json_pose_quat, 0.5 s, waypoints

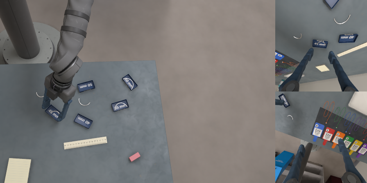R 420 -341 207, 0 0 -100, 2 -100 0, 124. L 667 -144 63, 14 -36 -92, 97 26 5, 58. Camera 982 -226 1110, -18 34 -92, 60 78 17
{"right": {"position": [0.420, -0.341, 0.207], "rotation": [0.000, 1.000, 0.011, -0.001], "gripper": 0.124}, "left": {"position": [0.667, -0.144, 0.063], "rotation": [0.168, 0.602, 0.774, -0.102], "gripper": 0.058}}

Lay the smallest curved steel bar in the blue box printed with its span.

{"left": {"position": [0.626, -0.142, 0.067], "rotation": [0.096, 0.784, 0.613, -0.032], "gripper": 0.018}}
